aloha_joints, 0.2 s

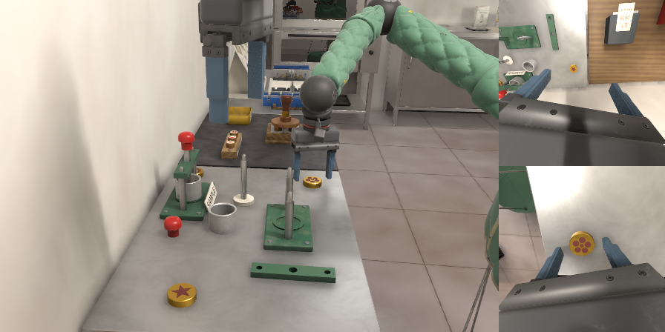R joints 117 34 -113 125 -76 72 -37, 584 -47 28, 0 0 -100, 85 52 0, 74. L joints 0 122 20 109 127 -96 27, 566 498 351, 0 0 -100, 0 100 0, 110. Torso joints 485. Camera 360 1013 491, 32 -87 -38, -94 -35 1
[0.006, 2.136, 0.357, 1.899, 2.221, -1.679, 0.469, 1.00, 2.051, 0.601, -1.977, 2.189, -1.319, 1.252, -0.650, 0.67, 0.485]

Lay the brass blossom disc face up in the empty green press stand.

[0.007, 2.136, 0.357, 1.899, 2.221, -1.679, 0.469, 1.00, 2.041, 0.599, -1.982, 2.191, -1.332, 1.246, -0.644, 0.67, 0.485]
